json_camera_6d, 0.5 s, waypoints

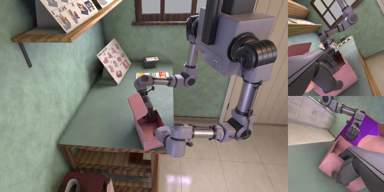R 35 131 1221, 8 89 45, 27 42 -87, 9, tips 15 39 122, 22 62 125, 5 63 124, -12 63 121, -32 64 109. L 107 226 1002, -8 53 84, 25 83 -50, 31, tips 15 -24 125, 22 -69 125, 5 -70 125, -13 -70 122, -33 -71 109. Base. Camera 1653, -4 -81 -58
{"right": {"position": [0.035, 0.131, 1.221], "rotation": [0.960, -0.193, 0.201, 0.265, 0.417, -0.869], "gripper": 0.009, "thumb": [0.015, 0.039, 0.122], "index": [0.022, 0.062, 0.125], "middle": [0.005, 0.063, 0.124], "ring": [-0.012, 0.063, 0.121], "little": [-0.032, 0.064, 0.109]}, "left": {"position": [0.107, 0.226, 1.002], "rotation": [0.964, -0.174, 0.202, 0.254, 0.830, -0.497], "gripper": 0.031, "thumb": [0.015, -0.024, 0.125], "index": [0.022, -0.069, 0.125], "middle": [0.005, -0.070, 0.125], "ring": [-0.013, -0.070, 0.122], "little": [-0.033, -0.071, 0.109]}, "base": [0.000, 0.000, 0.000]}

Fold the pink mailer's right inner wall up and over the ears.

{"right": {"position": [0.031, 0.127, 1.215], "rotation": [0.961, -0.187, 0.204, 0.260, 0.362, -0.895], "gripper": 0.014, "thumb": [0.015, 0.036, 0.123], "index": [0.022, 0.065, 0.125], "middle": [0.005, 0.066, 0.124], "ring": [-0.012, 0.066, 0.121], "little": [-0.033, 0.068, 0.109]}, "left": {"position": [0.110, 0.235, 1.004], "rotation": [0.961, -0.186, 0.203, 0.266, 0.816, -0.513], "gripper": 0.016, "thumb": [0.015, -0.024, 0.125], "index": [0.022, -0.070, 0.126], "middle": [0.005, -0.054, 0.120], "ring": [-0.013, -0.070, 0.122], "little": [-0.033, -0.071, 0.109]}, "base": [0.000, 0.000, 0.001]}
